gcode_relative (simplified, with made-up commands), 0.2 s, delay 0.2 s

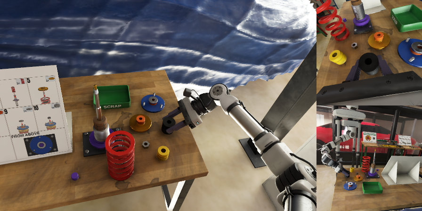R 768 -123 779, 13 78 -61, 99 -15 2, 47. Camera 321 185 1446, 60 -34 -73, -40 -91 10

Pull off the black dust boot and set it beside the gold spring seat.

G91 G1 X-0.1 Y-0.5 Z-0.1 A0.0 B0.0 C0.0 S66.5
